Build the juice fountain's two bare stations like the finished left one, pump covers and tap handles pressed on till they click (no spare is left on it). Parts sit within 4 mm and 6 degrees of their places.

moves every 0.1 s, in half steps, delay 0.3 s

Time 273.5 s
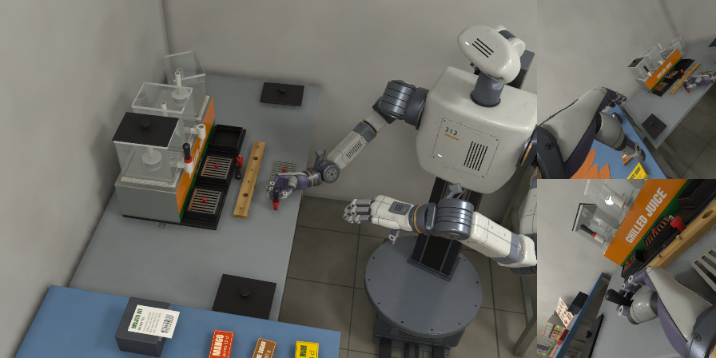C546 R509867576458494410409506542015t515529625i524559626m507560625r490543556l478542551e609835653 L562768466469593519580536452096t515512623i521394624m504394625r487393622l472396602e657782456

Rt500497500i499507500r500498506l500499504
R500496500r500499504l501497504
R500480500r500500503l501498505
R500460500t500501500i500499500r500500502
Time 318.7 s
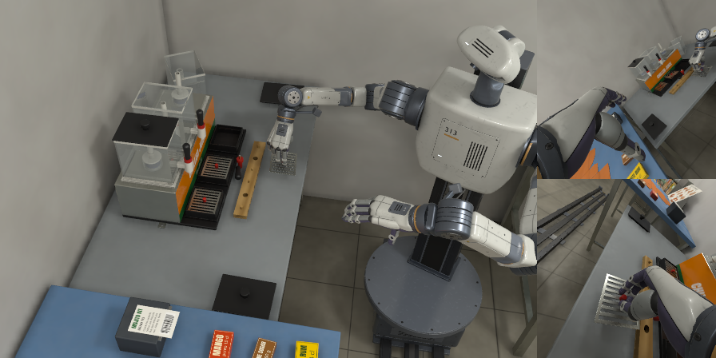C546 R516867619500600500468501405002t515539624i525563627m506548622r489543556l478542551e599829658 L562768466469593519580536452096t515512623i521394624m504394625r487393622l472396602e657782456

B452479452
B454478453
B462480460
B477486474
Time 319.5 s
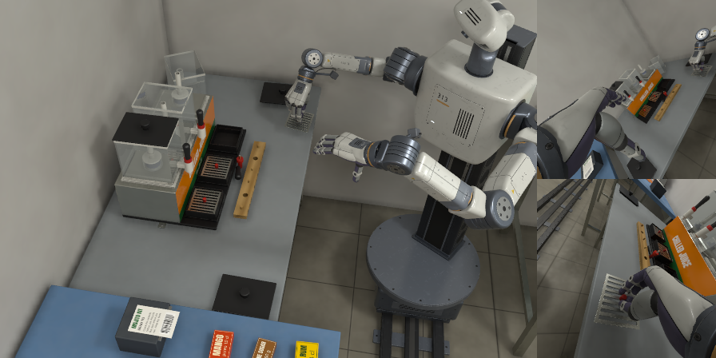C546 R532867676500600500450500413002t515539624i525563627m506548622r489543556l478542551e621829697 L547768518474594524569535437096t515512623i521394624m504394625r487393622l472396602e638782488

hold
hold
hold
hold
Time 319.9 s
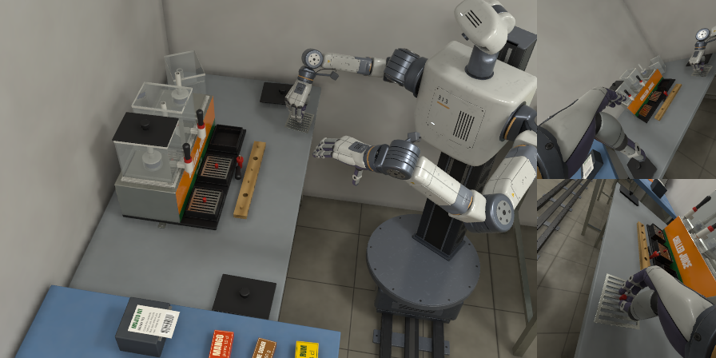C546 R532867674500600500450501413002t515539624i525563627m506548622r489543556l478542551e621830697 L547768515474593524569536437096t515512623i521394624m504394625r487393622l472396602e638782487

R479496492
R451494486502498499500
R420490476502496499500
R401488469502494499500
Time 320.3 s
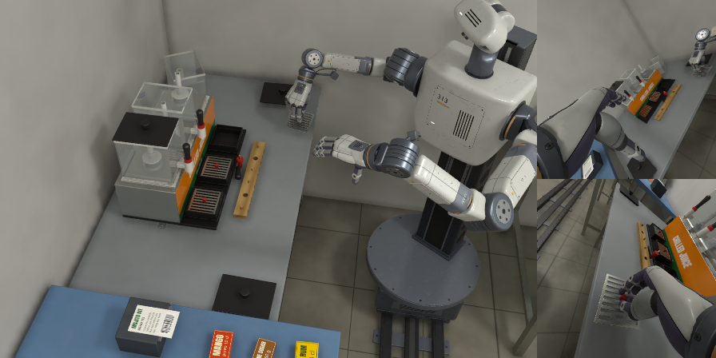C546 R532867674500600500450501413002t515539624i525563627m506548622r489543556l478542551e621829697 L547768515474593524569536437096t515512623i521394624m504394625r487393622l472396602e638782488

R391486465503494501500
R389486466503496501500
R389486466503496501500
R387486467503496501500
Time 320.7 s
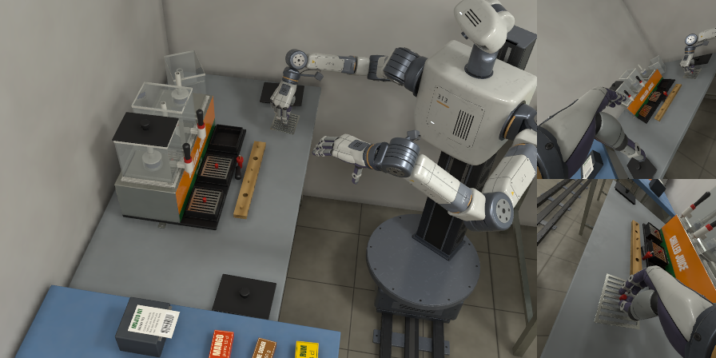C546 R516865670501600501453502412002t515539624i525563627m506548622r489543556l478542551e606829699 L547768516474593524569536437096t515512623i521394624m504394625r487393622l472396602e638782488

R389486466503494501500
R388486464503494501500
R391486465503494501500
R394486468503496501500
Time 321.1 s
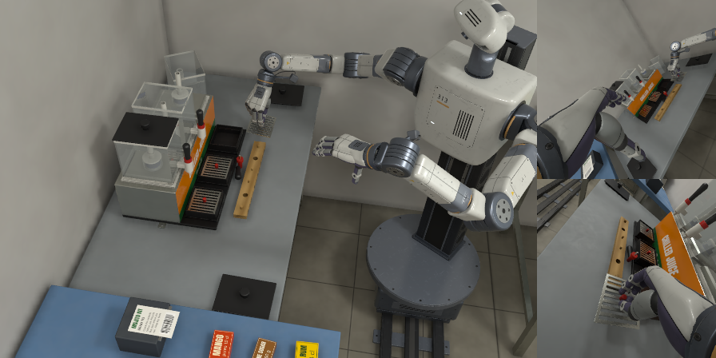C546 R494863663501600503456504411002t515539624i525563627m506548622r489543556l478542551e583825698 L547768516474593524569536437096t515512623i521394624m504394625r487393622l472396602e638782488

R410488474
R431492480501498502500e435470460
R456502487501498502500
R477510493
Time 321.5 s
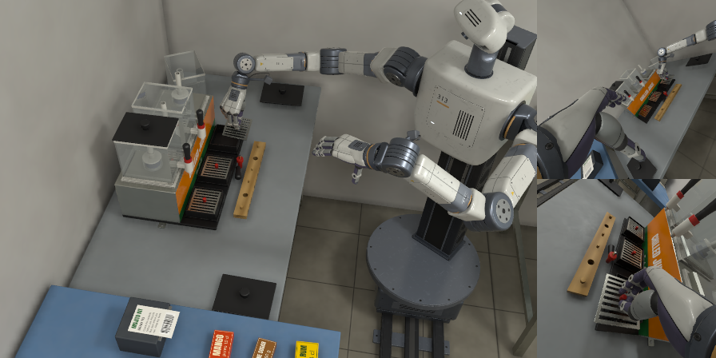C546 R472860657502600505459505409002t515539624i525563627m506548622r489543556l478542551e560815691 L547768516474593524569536437096t515512623i521394624m504394625r487393622l472396602e638782488

R492514497
R499510498
hold
R502502499
